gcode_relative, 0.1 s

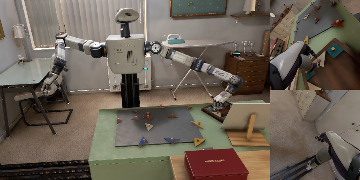R 320 -519 1021, 0 0 -100, 77 -64 0, 96, tips 15 -12 123, 21 106 124, 4 106 125, -13 107 122, -28 104 102. L 401 633 906, 1 0 -100, -34 94 0, 8, tips 15 -30 125, 15 -63 126, 7 -44 73, -10 -41 65, -22 -39 59. Base. Camera 1745 164 1684, -91 -6 -42, -4 100 -4

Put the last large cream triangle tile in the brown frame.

T2 G91 G1 X9.6 Y-15.7 Z3.9 A0.0 B0.0 C3.5 S8.4
T2 M100 (thumb) 0.0 1.6 0.0
